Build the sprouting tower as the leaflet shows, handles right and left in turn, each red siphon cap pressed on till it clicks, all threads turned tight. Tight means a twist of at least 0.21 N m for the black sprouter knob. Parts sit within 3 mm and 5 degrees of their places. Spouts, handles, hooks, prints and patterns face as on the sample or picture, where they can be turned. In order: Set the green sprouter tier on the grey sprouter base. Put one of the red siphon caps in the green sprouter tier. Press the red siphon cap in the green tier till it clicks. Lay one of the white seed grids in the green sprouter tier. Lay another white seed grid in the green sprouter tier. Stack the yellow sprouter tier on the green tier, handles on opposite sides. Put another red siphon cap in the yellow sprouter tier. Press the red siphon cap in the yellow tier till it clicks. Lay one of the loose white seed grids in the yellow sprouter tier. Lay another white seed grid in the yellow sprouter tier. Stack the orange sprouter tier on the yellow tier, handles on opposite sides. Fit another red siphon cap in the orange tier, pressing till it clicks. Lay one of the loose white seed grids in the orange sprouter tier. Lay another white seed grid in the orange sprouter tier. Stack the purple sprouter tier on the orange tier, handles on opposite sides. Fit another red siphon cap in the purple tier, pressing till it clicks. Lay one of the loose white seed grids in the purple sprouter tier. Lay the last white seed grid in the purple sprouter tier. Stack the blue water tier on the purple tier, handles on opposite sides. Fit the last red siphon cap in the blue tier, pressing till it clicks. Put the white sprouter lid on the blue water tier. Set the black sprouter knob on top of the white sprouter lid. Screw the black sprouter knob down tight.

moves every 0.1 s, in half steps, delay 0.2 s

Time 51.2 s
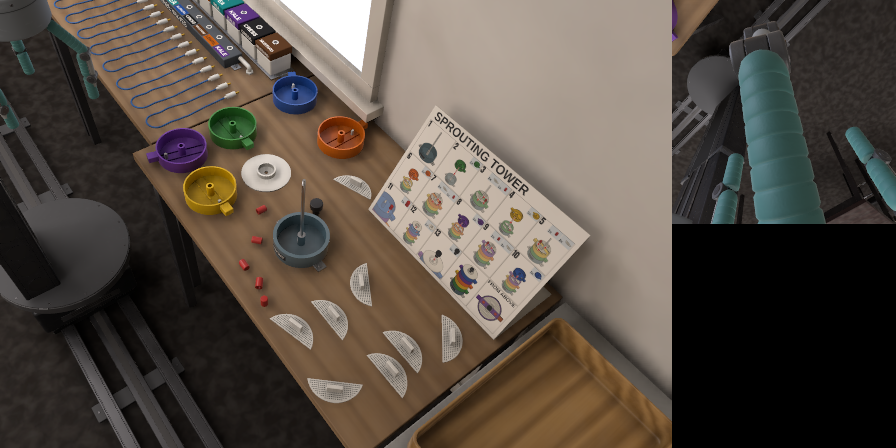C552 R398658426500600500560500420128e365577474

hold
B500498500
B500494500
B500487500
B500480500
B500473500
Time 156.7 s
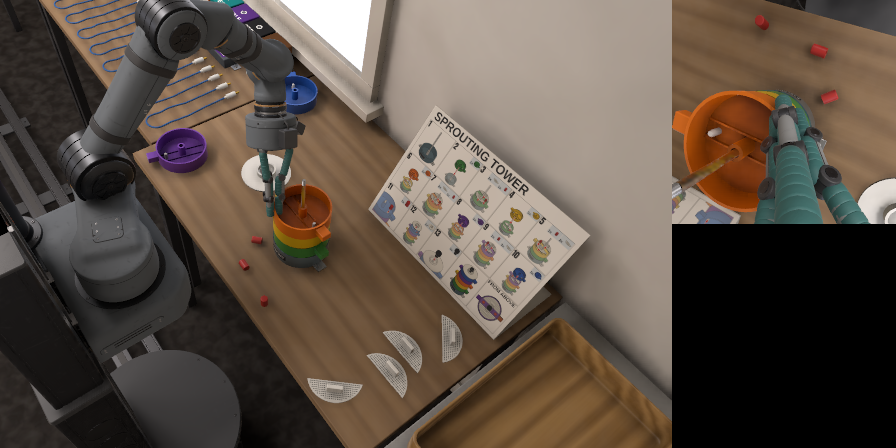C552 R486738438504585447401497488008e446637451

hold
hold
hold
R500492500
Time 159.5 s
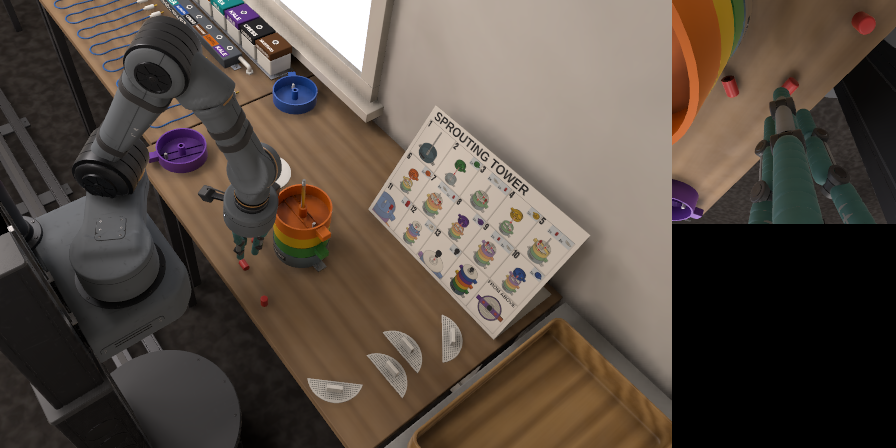C552 R472755422489598513544517412022e450629419

R498508498502492498500
hold
hold
R498516504500500500506
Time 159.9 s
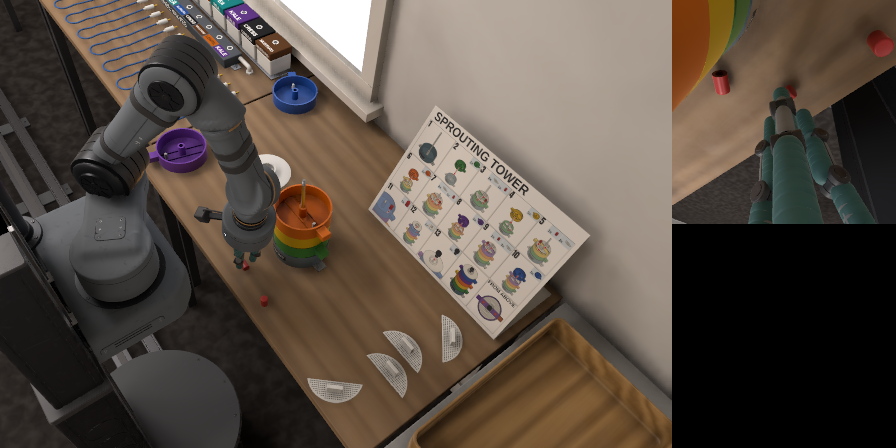C552 R471759421488598518556521420022e455633415

R496534506
R496538506
R498530504
R498516504
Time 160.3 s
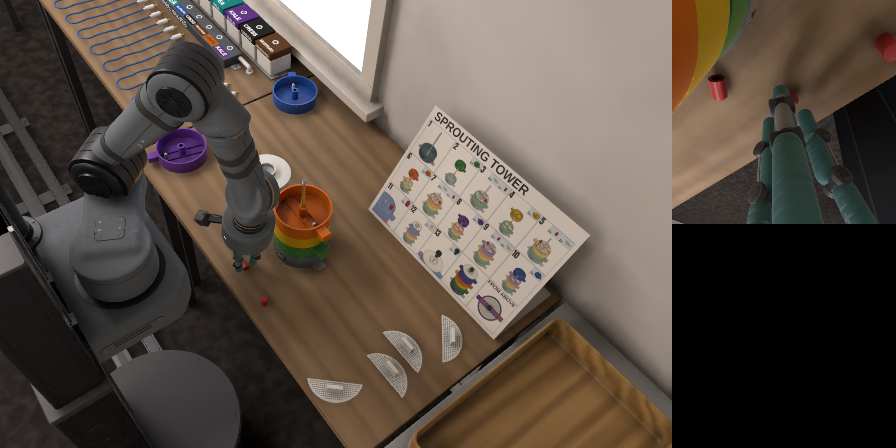C552 R470764422488598518556521420028e458635414

R498506502
hold
hold
R500500500500500500490
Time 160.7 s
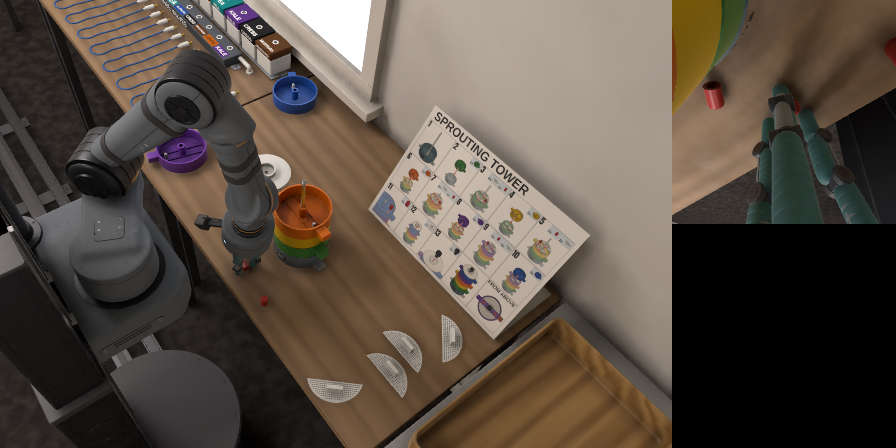C552 R470767422488598517556521420028e460638414

hold
hold
hold
R500496500
R500488500500500500496
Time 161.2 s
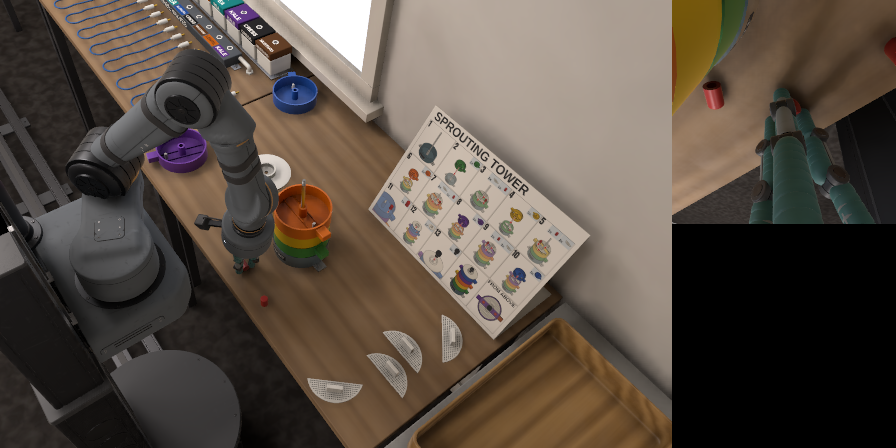C552 R470767422488598517556521420020e460638414

R500474500
R500462502
R508450498
R524440492
